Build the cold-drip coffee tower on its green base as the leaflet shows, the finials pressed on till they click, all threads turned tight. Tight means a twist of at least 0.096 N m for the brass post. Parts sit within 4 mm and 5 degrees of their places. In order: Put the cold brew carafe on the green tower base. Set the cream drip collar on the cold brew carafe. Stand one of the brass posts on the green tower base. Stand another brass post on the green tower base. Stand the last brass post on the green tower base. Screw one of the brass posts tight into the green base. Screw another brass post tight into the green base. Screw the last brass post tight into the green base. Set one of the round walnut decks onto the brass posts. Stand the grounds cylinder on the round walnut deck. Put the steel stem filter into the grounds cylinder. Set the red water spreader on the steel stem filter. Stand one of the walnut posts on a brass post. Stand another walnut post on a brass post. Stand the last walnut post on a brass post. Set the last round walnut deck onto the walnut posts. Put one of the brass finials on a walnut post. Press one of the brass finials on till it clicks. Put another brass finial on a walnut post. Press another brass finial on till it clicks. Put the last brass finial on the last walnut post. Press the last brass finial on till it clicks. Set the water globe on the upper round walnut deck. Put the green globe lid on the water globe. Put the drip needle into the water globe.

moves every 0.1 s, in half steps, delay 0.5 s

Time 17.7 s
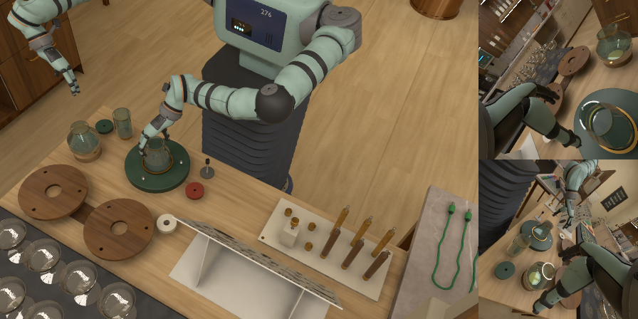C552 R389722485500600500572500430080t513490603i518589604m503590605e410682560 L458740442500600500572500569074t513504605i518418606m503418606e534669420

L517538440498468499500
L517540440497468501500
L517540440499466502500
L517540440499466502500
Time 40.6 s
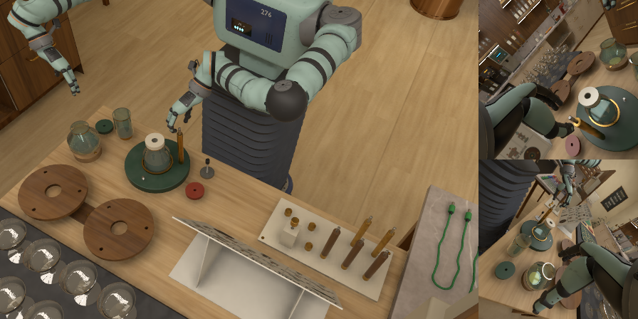C552 R389722485500600499572500430080t513490603i518589604m503590605e410682560 L476725452491600498568508573036t513485604i518436605m504436605e540661415

L576500425499478497500e582484483
L580500427499480497500
L582500431501478498500
L585500433501478498500
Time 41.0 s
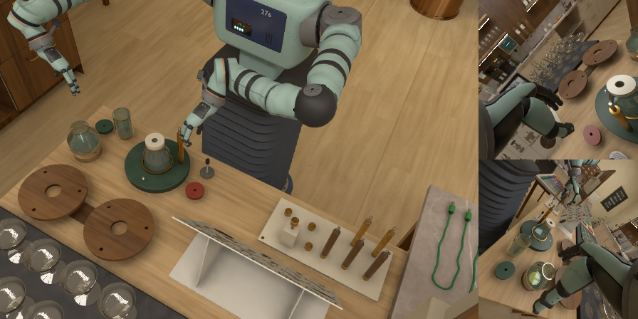C552 R389722485500600500572500430080t513490603i518589604m503590605e410682560 L487722436492600498559506581037t513485604i518436605m504436605e554657408

L589500438499478497500
L592500442499478497500
L594500446501478498500e589484521
L596500450501478498500e587480527
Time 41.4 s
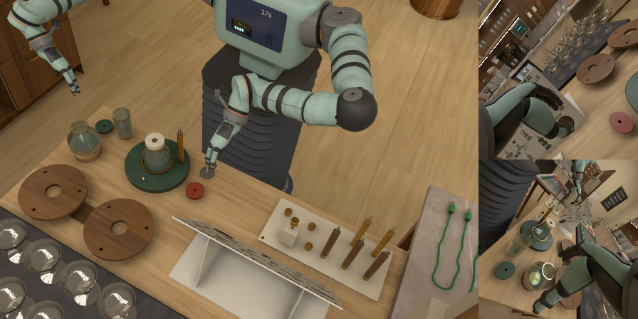C552 R389722485500600499572500430080t513490603i518589604m503590605e410682560 L504723419494600497545506589037t513485604i518436605m504436605e574654403

L597498455501478498500e580482534
L600500459501478498500
L602500463501478498500
R502496501 L603498469501478498500
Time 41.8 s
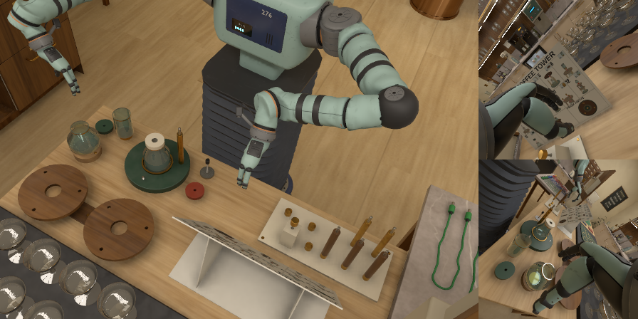C552 R389722485500600500572500430080t513490603i518589604m503590605e410682560 L524723405496600497529504596037t513485604i518436605m504436605e595652405

L604500474502478497500
L605500477500478496500
L607500481501480498500
L608500486501480498500
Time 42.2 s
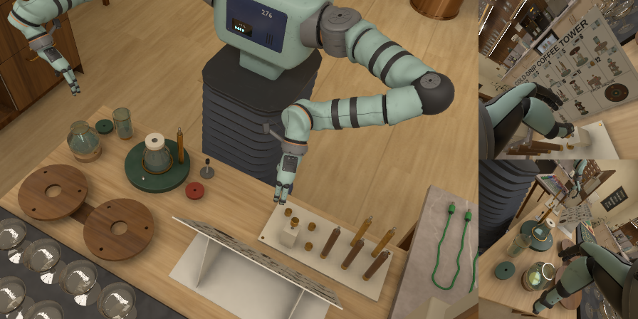C552 R390722485500600500572500430080t513490603i518589604m503590605e410682560 L546724395497600498513503599037t513485604i518436605m504436605e615648412

L608500491501480498500
L606502494501480498500
L602508496501480498500
L595516499501482498500
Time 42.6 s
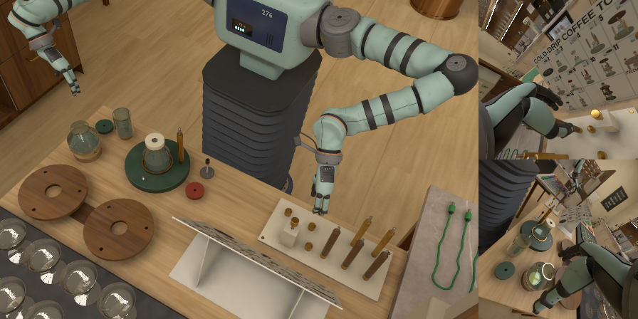C552 R390721485500600500572500430080t513490603i518589604m503590605e410682560 L569724389499600498496502600037t513485604i518436605m504436605e631644424

L570528502501488498500
L539534501500494500500
L518520502500496500500
L506504502
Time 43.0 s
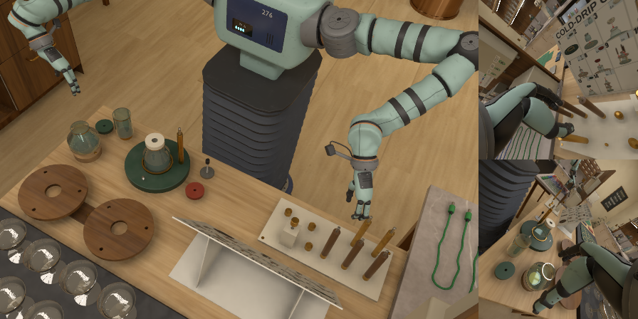C552 R390721485500600500572500430080t513490603i518589604m503590605e410682560 L593725386500600499481501598037t513485604i518436605m504436605e641639439

hold
hold
hold
hold
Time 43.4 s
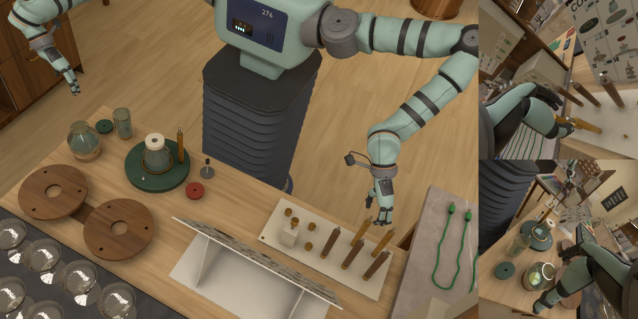C552 R390721485500600500572500430080t513490603i518589604m503590605e410682560 L606731386500600500473500596037t513485604i518436605m504436605e644638443

L499518502
L496538502
L499546502
L502548501
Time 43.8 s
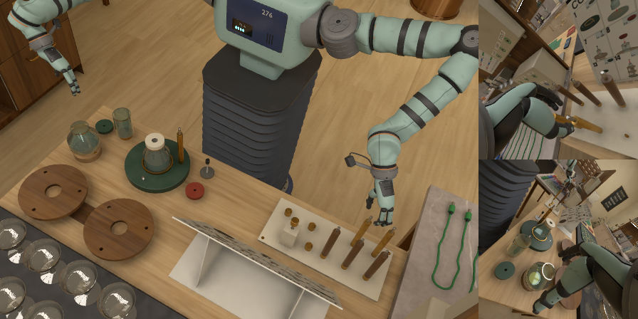C552 R390721485500600500572500430080t513490603i518589604m503590605e410682560 L606732386500600500473500596037t513485604i518436605m504436605e644638443

L501544503
L501534503
L501518503
hold
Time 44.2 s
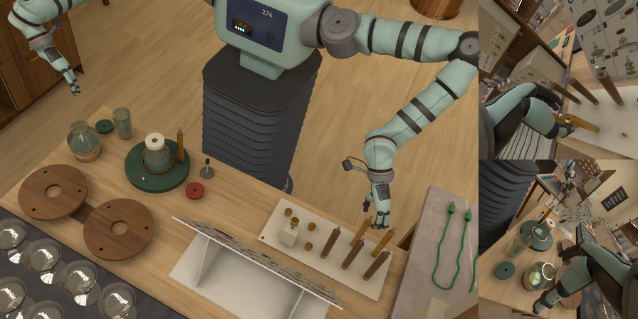C552 R390721485500600500572500430080t513490603i518589604m503590605e410682560 L606737386500600500473500596037t513485604i518436605m504436605e643640440

hold
hold
Lt501490501i500505501m500505501
L502498501t500491501i501505501
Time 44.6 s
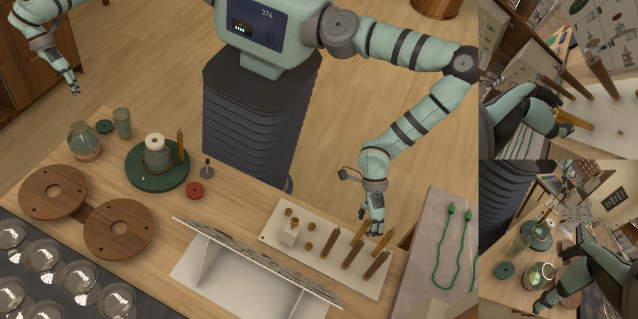C552 R390721485500600500572500430080t513490603i518589604m503590605e410682560 L606747386500600500473500596037t513485604i518436605m504436605e640645434

Lt500490500m499505501
Lt501492500i500507500m500506500
Li499507499m500507499
Li499508499m500507499
Lm500506499
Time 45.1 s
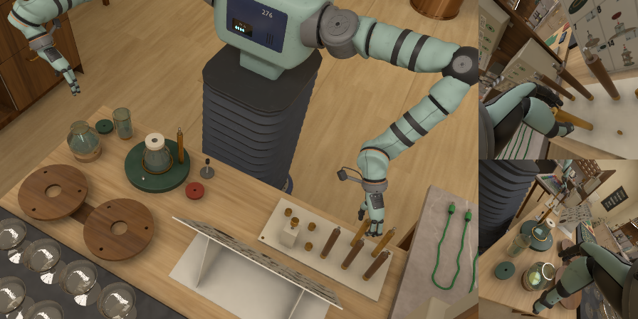C552 R390721485500600500572500430080t513490603i518589604m503590605e410682560 L606747386500600500473500596031t513482605i518438606m504438606e640646433

Lt500498499m500506499
Lt499498499i500505499m500507499
Li500506499m500507498
Lt498496498i500506498m501508497
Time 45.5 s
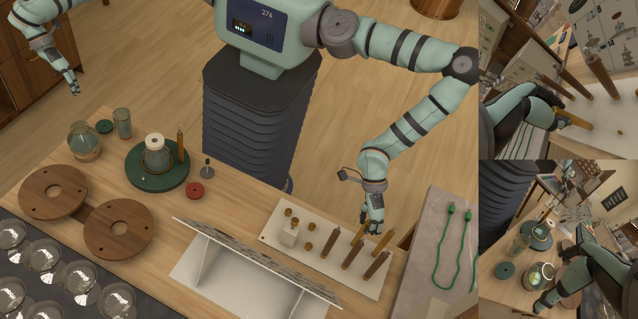C552 R390721485500600500572500430080t513490603i518589604m503590605e410682560 L606747386500600500473500596015t514473605i518446606m503445606e639646433

Lt498494498
L502492501t498491498i500502499m501504497
L502466501
L496436502
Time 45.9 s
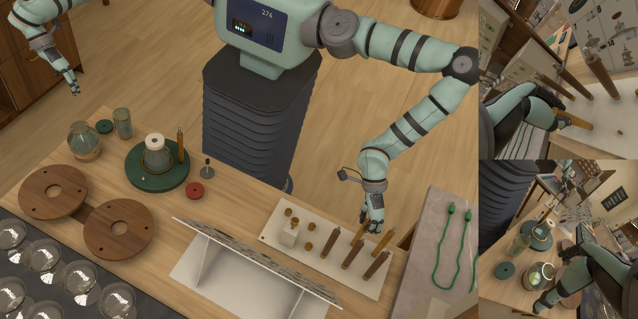C552 R390721485500600500572500430080t513490603i518589604m503590605e410682560 L606747386500600500473500596012t514474605i518450606m503450606e640646433

L483416504500504500500
L469408504500508500500
L455408504500512500500
L445410505500516500500e512490526
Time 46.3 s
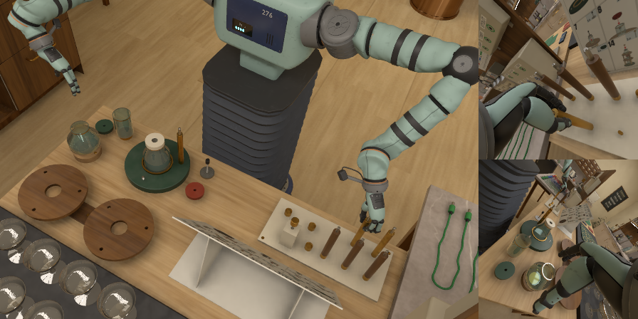C552 R390721485500600500572500430080t513490603i518589604m503590605e410682560 L606746386500600500473500596011t513476605i518452605m504451605e640645434

L442412506500516500500
L442416506502516501500
L442426508502516501500
L437436510500518500500
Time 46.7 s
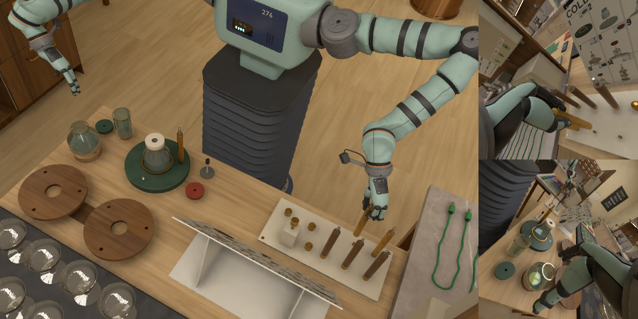C552 R390721485500600500572500430080t513490603i518589604m503590605e410682560 L601728387500600500477500597011t512475605i518452605m504450605e643638442

L424458511500522500500
L412480515500526500500
L403494519500528500500
L401496522499528502500
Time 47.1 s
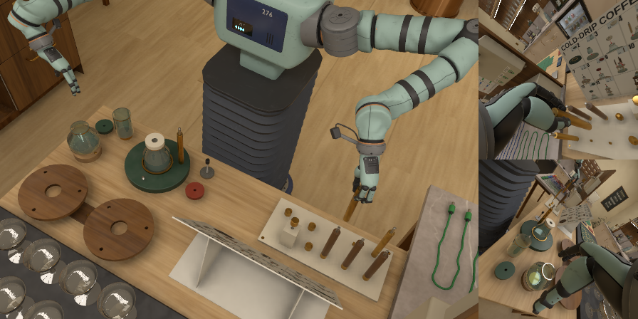C552 R390722485500600500572500430080t513490603i518589604m503590605e410682560 L588709388500600500489500599011t512475605i518452605m504450605e645636446

L400496526501528503500
L402496530502530501500
L404496531500530500500
L405496534499530502500e428504445
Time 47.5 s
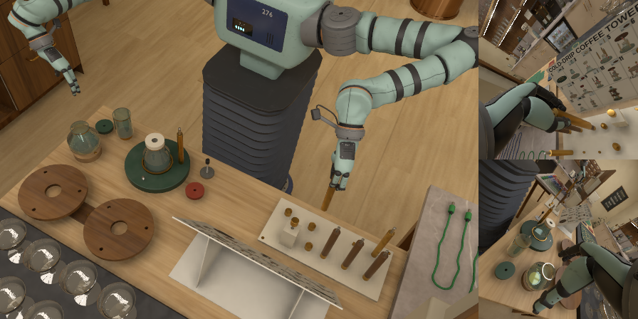C552 R390721485500600500572500430080t513490603i518589604m503590605e410682560 L570702391501600500507500600011t512475605i518452605m504450605e641636439

L405496537499530502500e425502450
L406496540501530503500e419506456
L407496542501530503500e419508460
L410496544499530502500e414504467
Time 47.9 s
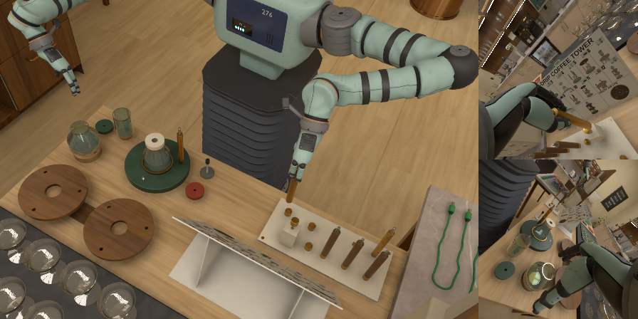C552 R390722485500600500572500430080t513490603i518589604m503590605e410682560 L547702397501600500529499596011t512475605i518452605m504450605e628639424

L410496547499530502500e413504473
L411496550502530501500e414508478
L412496553502530501500
L415496555501530503500
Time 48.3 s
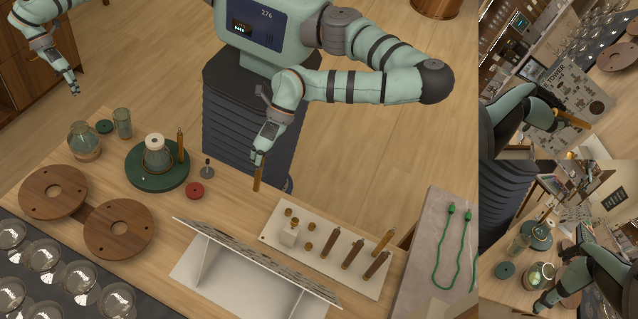C552 R389722485500600500572500430080t513490603i518589604m503590605e410682560 L525702405501600500550500587011t512475605i518452605m504450605e611640412

L417494559501530503500
L421496561501530503500
L422496562499530502500
L421496564501530503500
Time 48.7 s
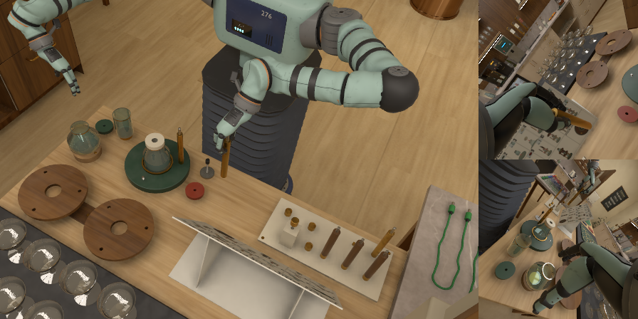C552 R389722485500600500572500430080t513490603i518589604m503590605e410682560 L505701416501600500569499573011t512475605i518452605m504450605e591641406

L425496566501530503500
L426498567501530503500
L429506571501530503500
L430514572502530501500
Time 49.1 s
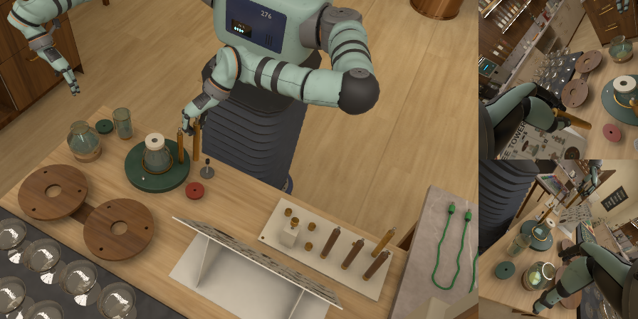C552 R389722485500600500572500430080t513490603i518589604m503590605e410682560 L486701429501600500584499555011t512475605i518452605m504450605e571643405

L433518571502528501500
L438520572501526503500
L445524567501524503500
L454530556501522503500
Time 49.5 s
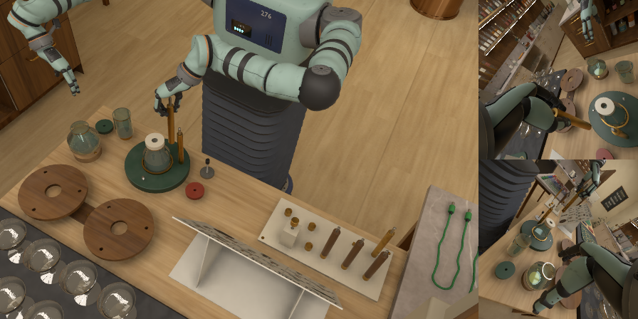C552 R389722485500600500572500430080t513490603i518589604m503590605e410682560 L468702444501600500594499534011t512475605i518452605m504450605e553645409

L471552538501514503500
L483576523501508503500
L491590513501506503500
L495594508499504502500
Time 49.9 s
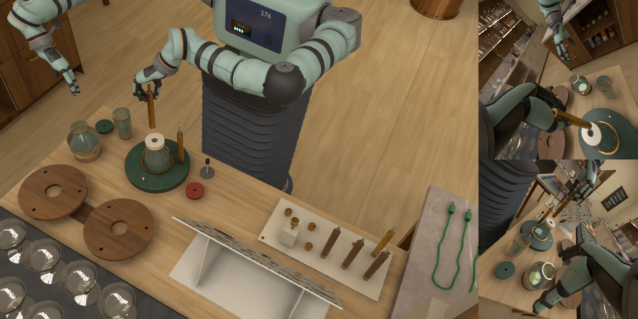C552 R389722485500600500572500430080t513490603i518589604m503590605e410682560 L453707461501600500599499514011t512475605i518452605m504450605e536651417

L497580505499502502500
L501560503
L503532499
L503508499
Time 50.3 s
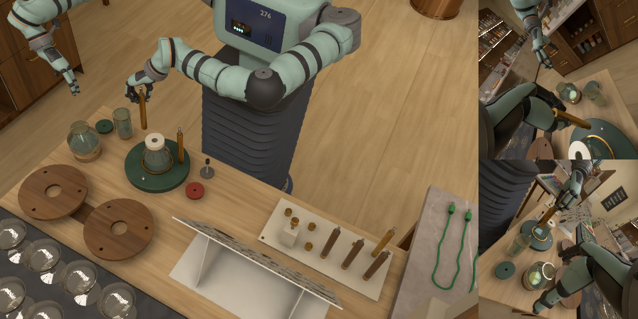C552 R389722485500600500572500430080t513490603i518589604m503590605e410682560 L446721469501600500600499503011t512475605i518452605m504450605e528661424

hold
hold
hold
hold
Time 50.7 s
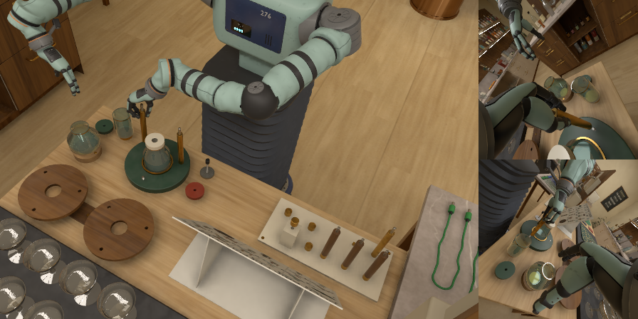C552 R389722485500600500572500430080t513490603i518589604m503590605e410682560 L445737471501600500600499502011t512475605i518452605m504450605e526674427

L506496499
hold
hold
hold
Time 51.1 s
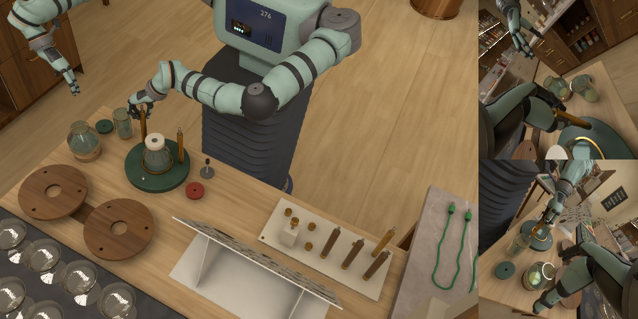C552 R389722485500600500572500430080t513490603i518589604m503590605e410682560 L445738471500600500600500502011t512475605i518452605m504450605e527675428

L502502501502500497500
L502508501504500493500
L502504501503500495500
hold
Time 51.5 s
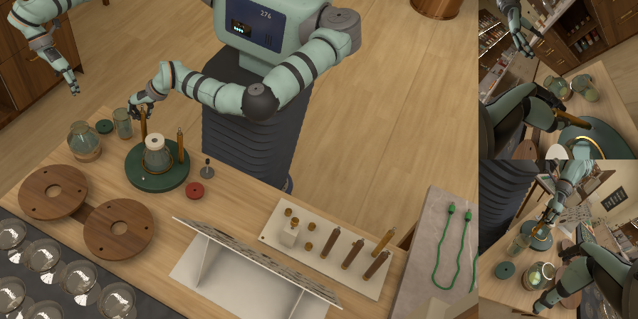C552 R389722485500600500572500430080t513490603i518589604m503590605e410682560 L445738470500600500600500502011t512475605i518452605m504450605e527675427

hold
L506500502
L506506502
L503506502
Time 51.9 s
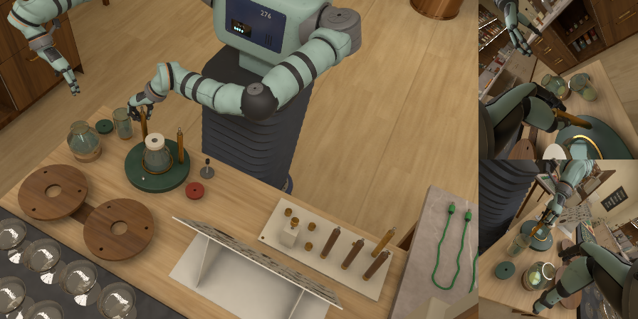C552 R389722485500600500572500430080t513490603i518589604m503590605e410682560 L445739470504600502600496502011t512475605i518452605m504450605e526676428

L503506502
L504504500
L504502500
L503500502
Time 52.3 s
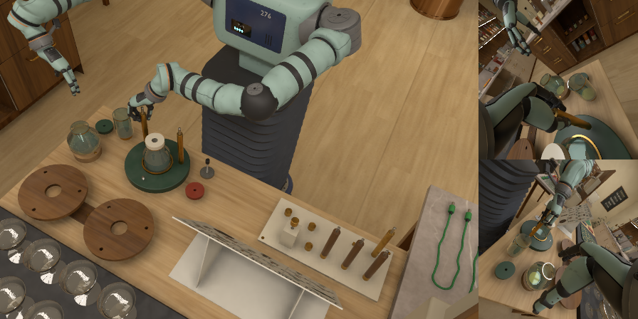C552 R389722485500600500572500430080t513490603i518589604m503590605e410682560 L446740471504600502600496502011t512475605i518452605m504450605e526676428

hold
hold
hold
hold
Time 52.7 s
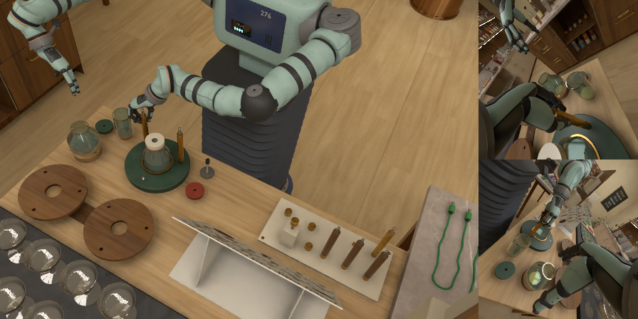C552 R389722485500600500572500430080t513490603i518589604m503590605e410682560 L446742471504600502600496502011t512475605i518452605m504450605e526677428

L503500499
L503502499
hold
L503498502
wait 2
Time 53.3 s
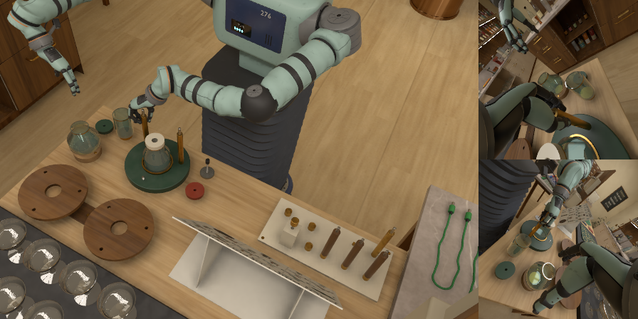C552 R389722485500600500572500430080t513490603i518589604m503590605e410682560 L446742471504600502600496502011t512475605i518452605m504450605e526678429

Lt498506500i500495500m500494500
Lt498509499i499495500m500495499
Lt499509499m501495499
Lt499510499i499495499m501494499
Lt499504500i500495500m500493501
Lt499500500i501493500
Lt500497500i501494501m499497501
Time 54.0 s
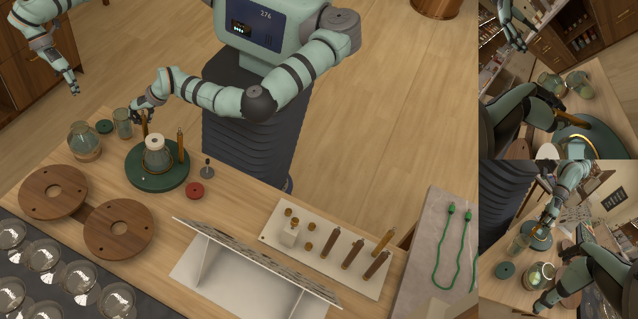C552 R389722485500600500572500430080t513490603i518589604m503590605e410682560 L446743471504600502600496502013t512475605i518451605m504449605e526678429

hold
hold
L503466499t503502500i500497500m500498500e497472498
L503432499
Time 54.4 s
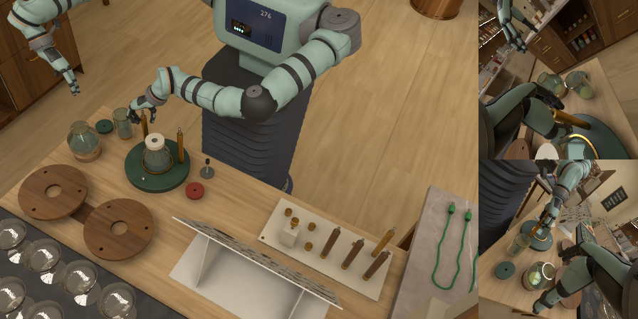C552 R389722485500600500572500430080t513490603i518589604m503590605e410682560 L446743471504600502600496502030t510486604i517445604m505442604e526678429

L507416497
L513418491501498498500
L526438474501490498500
L543462454500484500500
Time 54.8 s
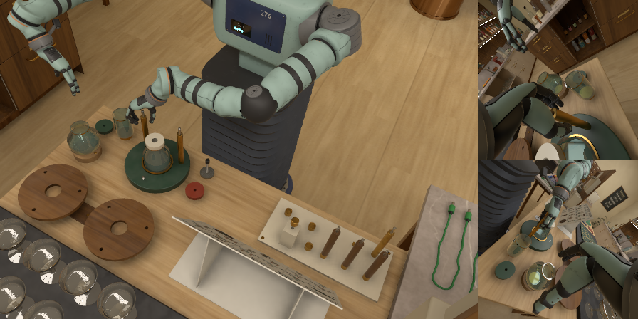C552 R389722485500600500572500430080t513490603i518589604m503590605e410682560 L446743471504600502600496502032t510483604i518439605m504439605e526678429

L560482436500480500500
L570494424500474500500
L577500421500472500500
L580500423498472499500
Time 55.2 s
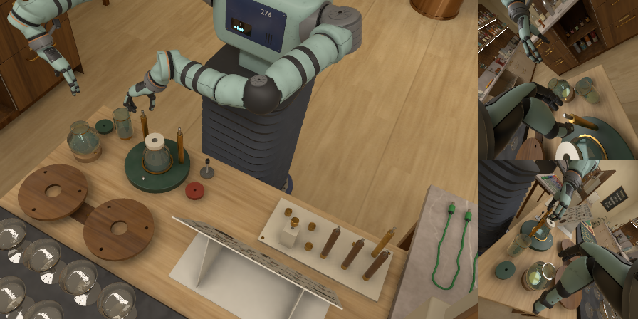C552 R389722485500600500572500430080t513490603i518589604m503590605e410682560 L447727469504600502600496502036t513485604i518436605m504437605e527666425

L581500426498472499500
L581500429498472499500
L583502430499472497500
L586502429501472498500
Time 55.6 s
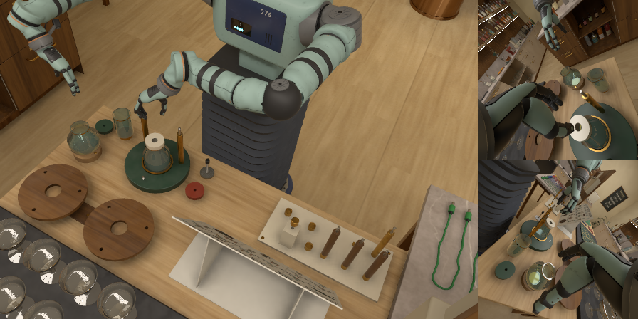C552 R389722485500600500572500430080t513490603i518589604m503590605e410682560 L458722456503600503598497518036t513485604i518436605m504437605e539662415

L588502433500472500500e588484485
L590500434498470499500e586482491
L590500437498470499500
L593500440499472497500
